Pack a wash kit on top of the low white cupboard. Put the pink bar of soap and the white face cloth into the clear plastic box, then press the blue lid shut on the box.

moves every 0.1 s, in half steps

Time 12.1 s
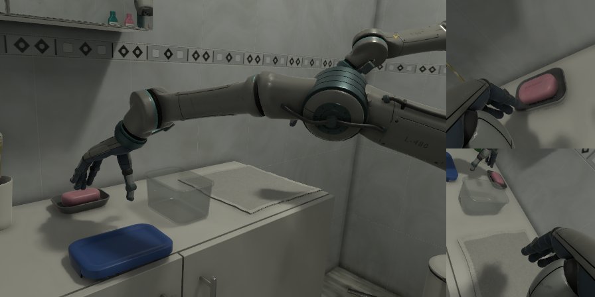C513 R562532474501600500403501524093t515490622i521603619m504605623r487605619l472601598e670474493 L442566434494600503593507463093t515510622i521397619m504395623r488394619l472398598e544510384

hold
hold
hold
Lt505498501i500498499m500499500
Lt533477502i501488494m500491498r500497499
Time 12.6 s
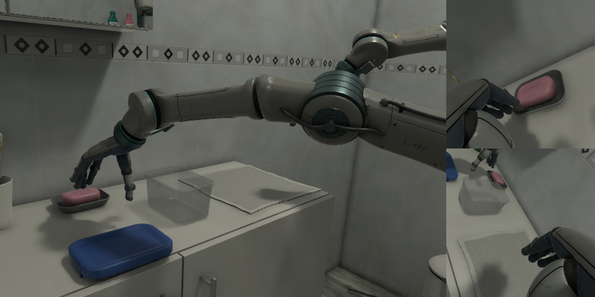C513 R562532474501600500403501524093t515490622i521603619m504605623r487605619l472601598e670474493 L441566434493600503592507462093t516509622i521396619m504395623r488394619l472398598e544511384

Lt556448490i503474485m501483495r499489495l498496497
Lt554422470i505468477m501466483r497478487l495493495
Lt519412454i504478482m501466479r496471479l491487489
Lt487431460m500478484l491487487
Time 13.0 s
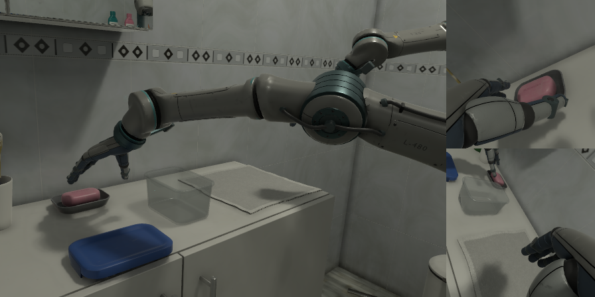C513 R562532474501600500403501524093t515490622i521603619m504605623r487605619l472601598e670474493 L441566434493600503592507462057t581436597i526365599m504364610r485373608l467391593e544511384

Lm500489490r498489489
Lt486488495i501500500m500497497r499497497
Lt493502505i501507507m500514510r500507506l499500500
Lt493511513i502513512m500566522r502540521l501516513
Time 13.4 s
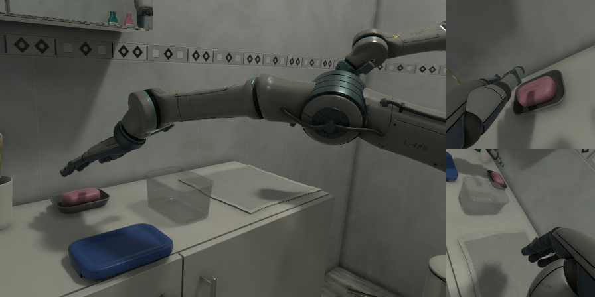C513 R562532474501600500403501524093t515490622i521603619m504605623r487605619l472601598e670474493 L441566434493600503592507462024t559399577i527364597m504356603r483363599l461382584e544511384

Lt485517516i502522517m501606493r506590507l510558517
Lt477519513i502518512m501597466r508600469l517581494
Lt482513506i501514508r506570456l517570469
Lt490507502r503526463l513536467
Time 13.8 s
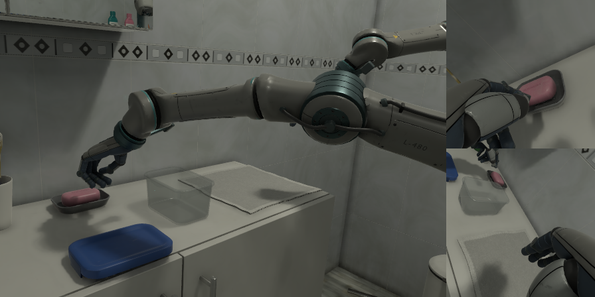C513 R562532474501600500403501524093t515490622i521603619m504605623r487605619l472601598e670474493 L441566434493600503592507462000t536418594i529386614m505467588r491468587l475461587e544511384

Lt497503500i500504502m500504491r501506483l507510478
Lt499502502m500502492r500502491l502502491
L498510501501500502500r500502495l501500496
L494530506502500503500t500501500l501500498
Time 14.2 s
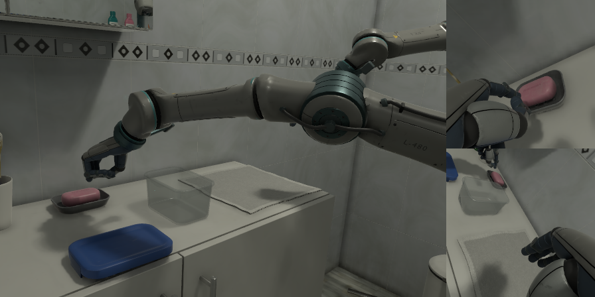C513 R562532474501600500403501524093t515490622i521603619m504605623r487605619l472601598e670474493 L441567434493600503592508462000t533421595i529390616m505471576r492474569l481471565e544511384

L492546509503500505500m500500498r500500499
L491552512501500506500l501500499
L492548509501500506500
L495536507t499500500
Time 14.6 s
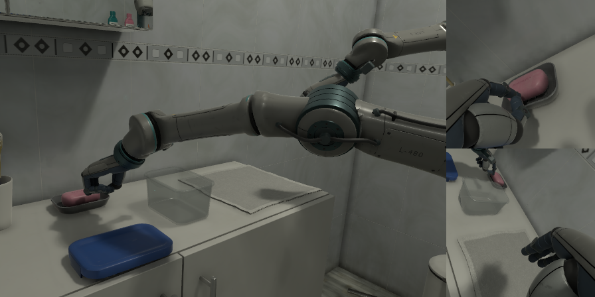C513 R562533474501600500403501524093t515490622i521603619m504605623r487605619l472601598e670474493 L439577436489599505592512462000t533422594i529390616m505471574r492474568l481471564e543517386

L498526504
L500520500
L502514496
L507506492499500498500
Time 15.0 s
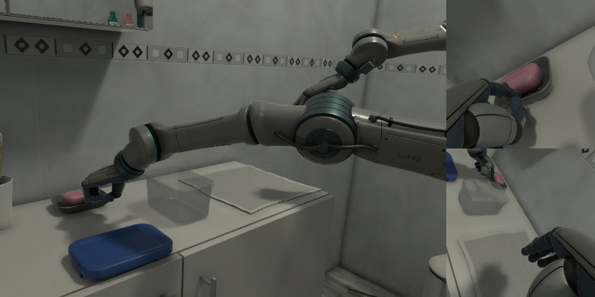C513 R562532474501600500403501524093t515490622i521603619m504605623r487605619l472601598e670474493 L439582437488599505592513462000t532422594i529389615m505471574r492474568l481471564e543519387

L512502484498502497500
L515498478497508495500i499502501
L516498472497510495500
L517498470497512495500
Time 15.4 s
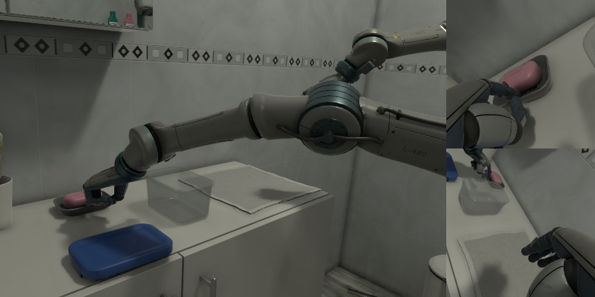C513 R562533474501600500403501524093t515490622i521603619m504605623r487605619l472601598e670474493 L442582432491600504590510458000t532422594i529387615m505471574r492474568l481471564e542514382

L517498470497512495500
L520498470499512494500
L520498470499512494500i499503501
L517498470497512495500e498494455
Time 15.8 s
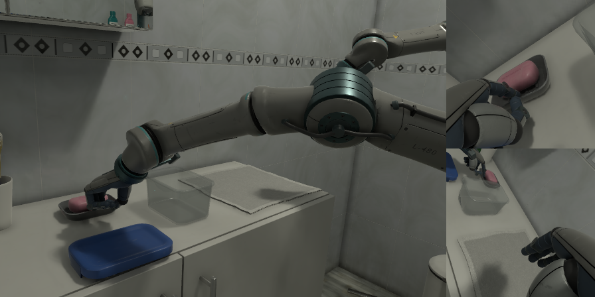C513 R562533474501600500403501524093t515490622i521603619m504605623r487605619l472601598e670474493 L446581426495600503586506449000t532422594i529388615m505471574r492474568l481471564e542509373

L517496470497512495500i499504501e499494457
L517496470497512495500
L518498471498514497500i500504501
L516498472498514497500i500503501
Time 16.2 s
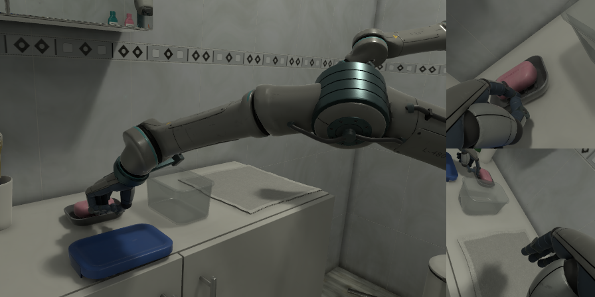C513 R562533474501600500403501524093t515490622i521603619m504605623r487605619l472601598e670473493 L450580419498600501581502441000t532422594i528390615m505471574r492474568l481471564e542508364

L514498472498512497500i500502501
L515498473499510498500
L514500476500510500500i500502501
L514500476500510500500
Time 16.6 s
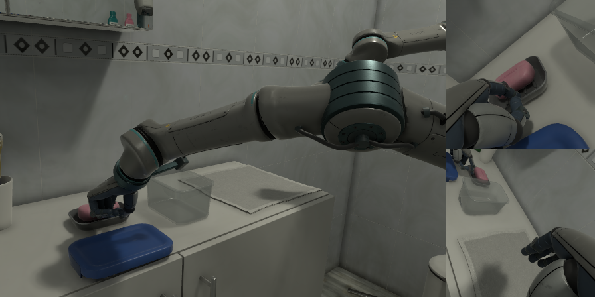C513 R562533474501600500403501524093t515490622i521603619m504605623r487605619l472601598e670473493 L454580414499600501576501435000t532422594i529391616m505471574r492474568l481471564e543507357

L514500476499510498500
L512500477499512498500i500502501
L512500477500512500500
L512498477500510500500i500503502
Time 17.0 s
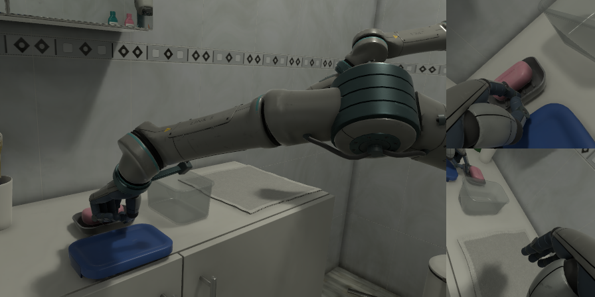C513 R562533474501600500403501524093t515490622i521603619m504605623r487605619l472601598e670473493 L456580409499600500570501428000t532422594i529391616m505471574r492474568l481471564e544508350

L511490482500508500500i500502501
L506478490
L500466500
L493462508i500498499
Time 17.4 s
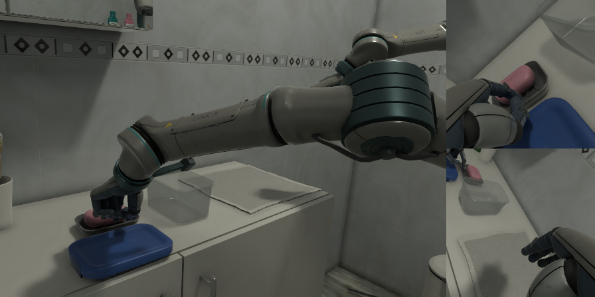C513 R562532474501600500403501524093t515490622i521603619m504605623r487605619l472601598e670473493 L458576406499600501567501426000t532422594i529393617m505471574r492474568l481471564e546506347

L480460521i500497499
L463460540
L458466547
L465476540
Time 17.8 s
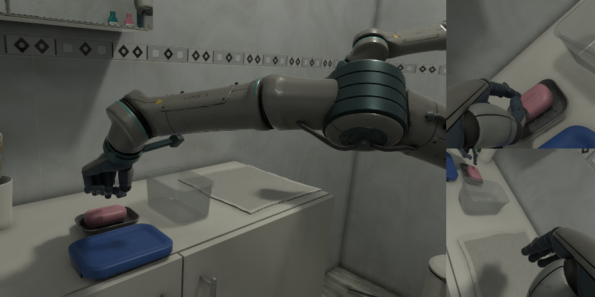C513 R562532474501600500403501524093t515490622i521603619m504605623r487605619l472601598e670473493 L451567413500600500567501426000t532422594i529390616m505471574r492474568l481471564e543508358

L479484523
L492492509
hold
hold
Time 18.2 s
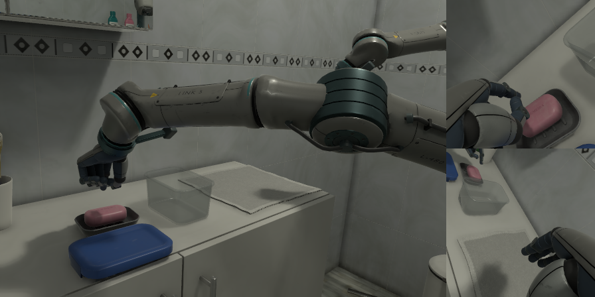C513 R562532474501600500403501524093t515490622i521603619m504605623r487605619l472601598e670473493 L448565417499600500567501426000t532422594i529390616m505471574r492474568l481471564e542510364

hold
Lt500502502m500500501
Lt499517516i498502501m500496514r499499504l501500501
Lt494540527i495504502m499477537r498491530l500497515
Lt489568527i493506503m499449546r496465550l495477536
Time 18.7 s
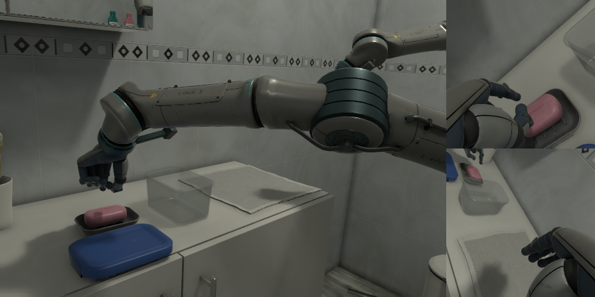C513 R562532474501600500403501524093t515490622i521603619m504605623r487605619l472601598e670473493 L448565417499600500567501426000t531436608i527391617m506467589r491473576l481471568e542510364

Lt487570515m499432534r496433546l491446538
Lt488550503m499452515r498435525l492436521
Lt492528497m500476502r499453503l495448500
Lm500487499r500482497l499473492
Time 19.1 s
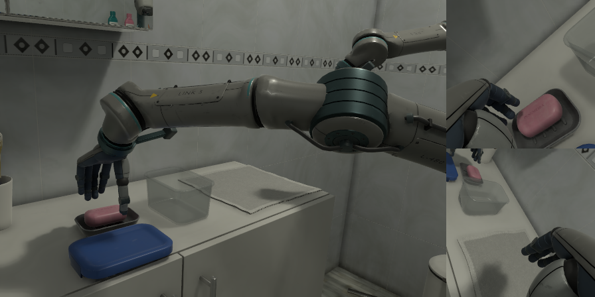C513 R562532474501600500403501524093t515490622i521603619m504605623r487605619l472601598e670473493 L448565417499600500567501426089t517504623i522396619m504404624r488404622l472409604e542510364

Lr500490497
L498504508t499497499i500505501m500501499r500501499l501502501
L492512523497504502500m500504500r500503499l500503502
L488520536496508505500m500504500
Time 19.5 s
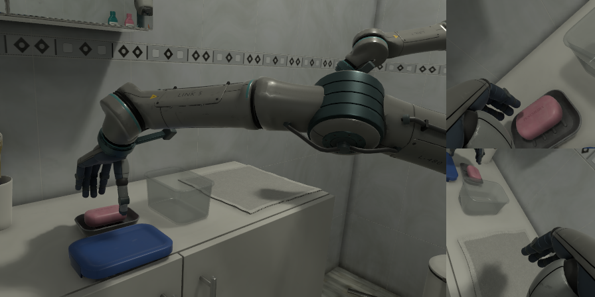C513 R562532474501600500403501524093t515490622i521603619m504605623r487605619l472601598e670473493 L448566419499600500566500425091t515506622i522400620m504401623r488399620l472402601e541511367

L488524544494508506500t500496500i500502501m500502500r500503500l500501501
L489528538494506506500i500503501m500502500r500502500
L492530527498504504500
L493528513499504503500
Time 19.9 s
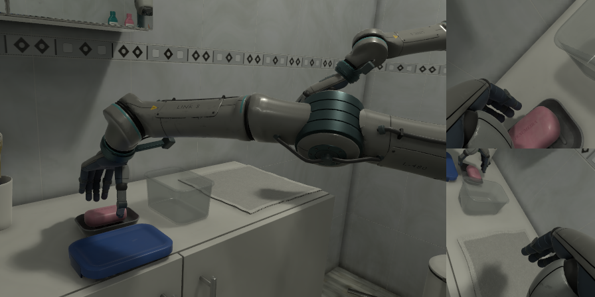C513 R562533474501600500403501524093t515490622i521603619m504605623r487605619l472601598e670473493 L445572426495600496563500422084t515502622i521403621m504403623r488403620l472404601e540519377

L498526504
L499518503
L500508500
hold
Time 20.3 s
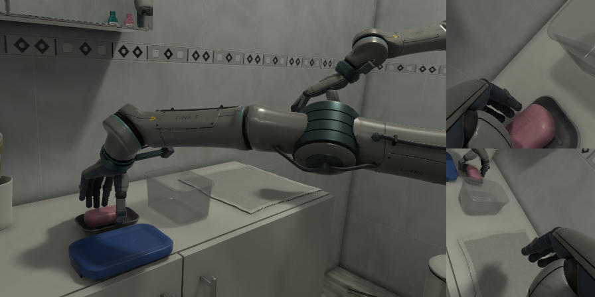C513 R562532474501600500403501524093t515490622i521603619m504605623r487605619l472601598e670473493 L445576427495600496562500421084t515502622i521404621m504403623r488403619l472404601e540522378

hold
hold
Lt500488500i500514502m500511500r500512500l500509504
hold
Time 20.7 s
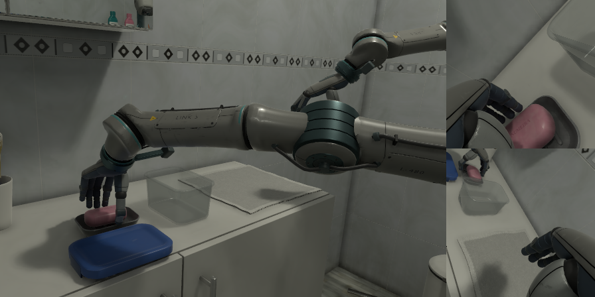C513 R562532474501600500403501524093t515490622i521603619m504605623r487605619l472601598e670473493 L445576427494600496562500421073t515497622i522410622m504408623r488409620l472408603e540521378

Lt500489500m500511500r500511500l501510504
Lt500497500m500499499r500506500l501507502
Lt500499500i499505500m500497499r500504500
Lt500498500i499507500m500500499r500504500l500503501
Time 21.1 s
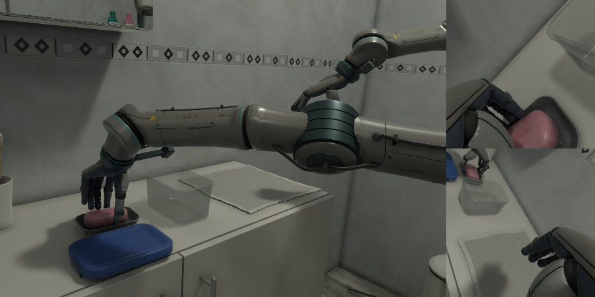C513 R562532474501600500403501524093t515490622i521603619m504605623r487605619l472601598e670473493 L445576427494600496562500421061t515490622i521419623m504411622r488417620l473417606e540521378

Lt500496500i500507500m500503500r500505500l500504501
Lt500495500i500507500m500505501r500506500l500505501
Lt500495499i500506499m500505500r500506500l500505501
Lt500495499i500506500m500504500r500505500l500504501
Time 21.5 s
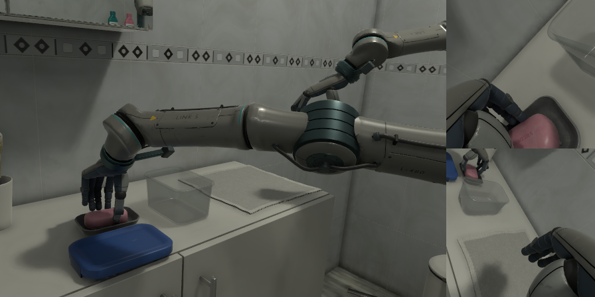C513 R562532474501600500403501524093t515490622i521603619m504605623r487605619l472601598e670473493 L445576427494600496562501421052t515487622i521425623m504417623r488424620l472422607e540521378

Lt500494499m500504500r500504500l500504501
Lt500496500
Lt500498500m500501500
Lt500499500i500503500
Lt501500500
Lm500499500r500501500
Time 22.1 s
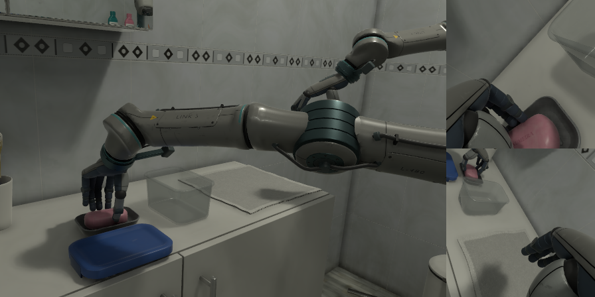C513 R563532474501600500403501524093t515490622i521603619m504605623r487605619l472601598e670473493 L445576427494600496562501421049t515486622i521425623m504419623r488427620l472425608e540521378

L500502500t500501500i500502500
L500498500
L500502500
L500512500
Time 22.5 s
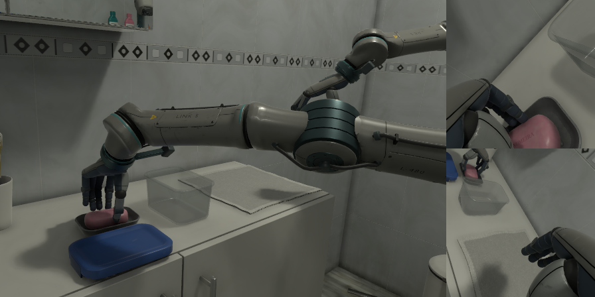C513 R562532474501600500403501524093t515490622i521603619m504605623r487605619l472601598e670473493 L445576427494600496562501421051t515487622i521426623m504419623r488428620l472425608e540521378

L500522500
L500530500t500500499
L499532498
L499528498r500501500
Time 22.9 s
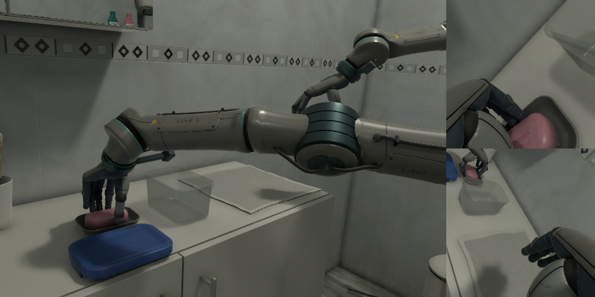C513 R563532474501600500403501524093t515490622i521603619m504605623r487605619l472601598e670473493 L445578428494600497562502421053t515488621i521422624m504419623r487425620l472425608e540522378

Lr500501500
hold
Lr500501500
Lt501496500i499507499m500501500r500503499
Lt501490500i499510499m500503500
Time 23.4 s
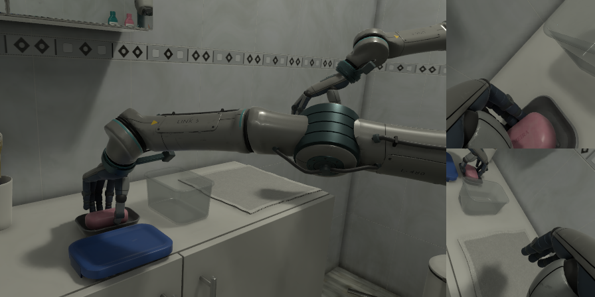C513 R563532474501600500403501524093t515490622i521603619m504605623r487605619l472601598e670473493 L445578428494600496562501421052t515488621i521422623m504419623r487423620l472425608e540523379

Lt501486499i499513499m500504500r501504499
Lt501485498i500514498
L499506498t501484497i500515498m500503499
L502484499t501483497m500503499
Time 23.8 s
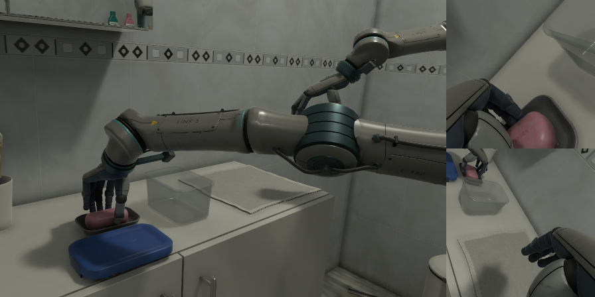C513 R563532474501600500403501524093t515490622i521603619m504605623r487605619l472601598e670473493 L445578427494600496562501421050t516486622i521423623m504420623r487423619l472425608e540522378

L504454502
L507422508
L517408513501498502500
L526410522
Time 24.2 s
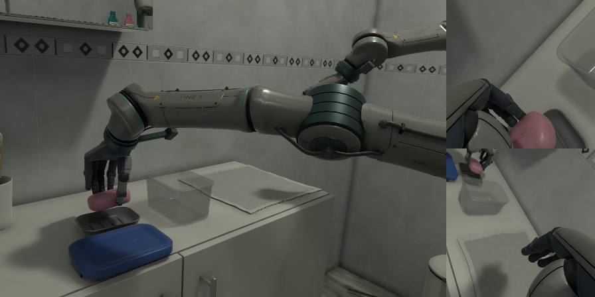C513 R562532474501600500403501524093t515490622i521603619m504605623r487605619l472601598e670473493 L447564429494600496562501422050t516487622i521423623m504421622r488426619l472425608e541513376

L538424531
L555446545500498500500e522434474
L571466556500496500500
L581486562500494500500
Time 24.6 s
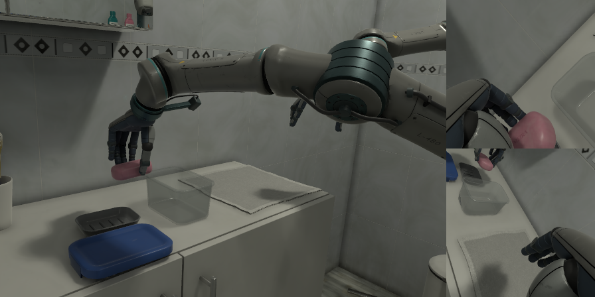C513 R562532474501600500403501524093t515490622i521603619m504605623r487605619l472601598e670473493 L458552438494600496564501423050t516487622i521423623m504421622r488426619l472425608e546499371

L584500563499494498500
L580508560499496498500
L568508551499496498500
L551504538
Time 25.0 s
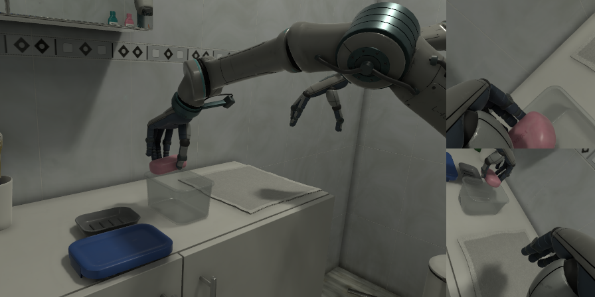C513 R562532474501600500403501524093t515490622i521603619m504605623r487605619l472601598e670473493 L475553451494600495567500426050t516487622i521423623m504421622r488426619l472425608e553487374

L529502523
L512502509502500499500
hold
hold
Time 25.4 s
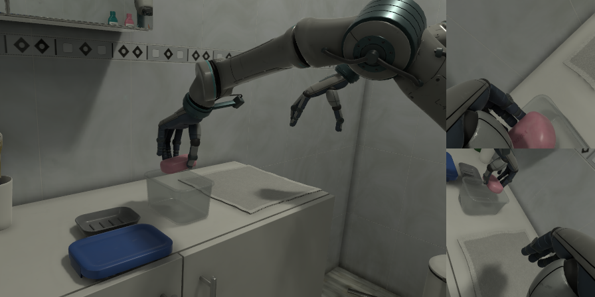C513 R562533474501600500403501524093t515490622i521603619m504605623r487605619l472601598e670473493 L479553453495600496567500426050t516487622i521423623m504421622r488426619l472425608e555485376

hold
L503520501
L504542502
L502558503
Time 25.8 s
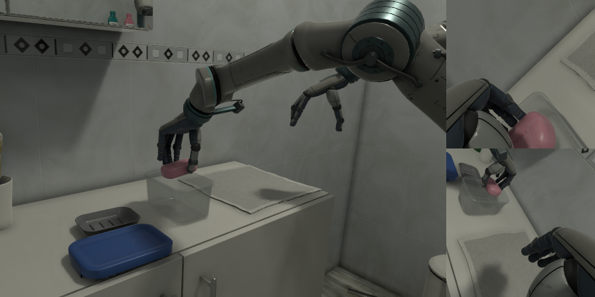C513 R563532474501600500403501524093t515490622i521603619m504605623r487605619l472601598e670473493 L479558454495600496567500426050t516487622i521423623m504421622r488426619l472425608e554486376

L501564502
L501564502
L500562500
L500548500
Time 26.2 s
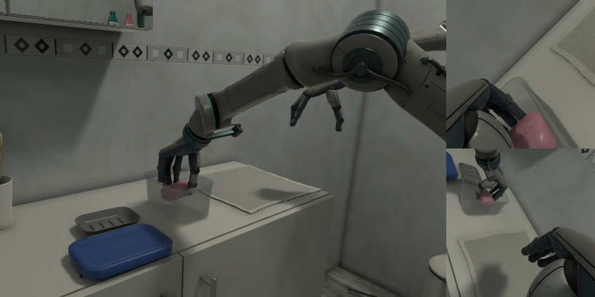C513 R562532474501600500403501524093t515490622i521603619m504605623r487605619l472601598e670473493 L479572454495600496567500426050t516487622i521423623m504421622r488426619l472425608e552490379

L500538500
L500530500
L500524500
L502514499
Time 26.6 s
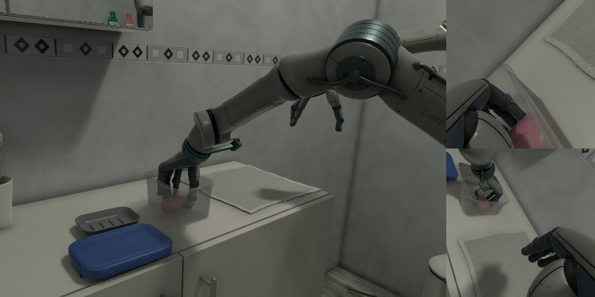C513 R562532474501600500403501524093t515490622i521603619m504605623r487605619l472601598e670473493 L479579454495600496567500426050t516487622i521423623m504421622r488426619l472425608e551493381

hold
hold
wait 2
R495500503501502502500
R489498509500504504500
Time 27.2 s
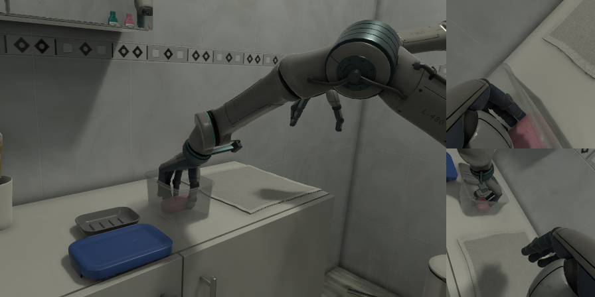C513 R562532475500600500403500525093t515490622i521603619m504605623r487605619l472601598e670473493 L480579454495600496567501426050t516487622i521423623m504421622r488425619l472425608e551493381

R480496514502506508500
R471494518502510512500
R464492522503512517500e488504500
R458488528502512520500
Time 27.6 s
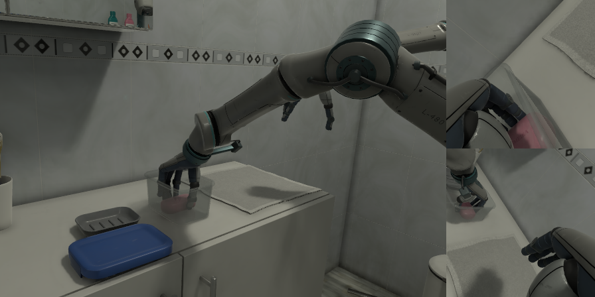C513 R556531478491600502405491531093t515490622i521603619m504605623r487605619l472601598e668473492 L480579454495600496567501426050t516487622i521423623m504421622r488425619l472425608e551493381

R451484532502512524500
R446482531503512526500
R444480527502510529500
R441478526502508531500
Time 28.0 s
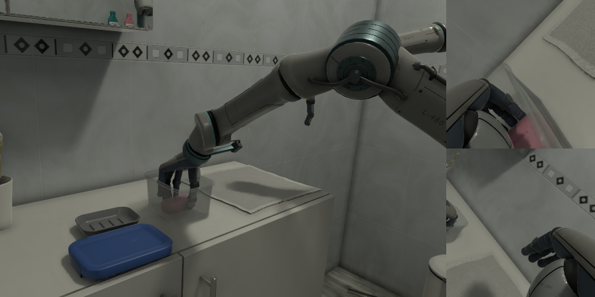C513 R544527485473596505412473539093t515490622i521603619m504605623r487605619l472602598e664474491 L480579454495600496567501426050t516487622i521423623m504421622r488425619l472425608e551493381

R439476523500506532500
R440476516497502531500
R440478508495498532500e472508500
R444482502494492531500e472506495
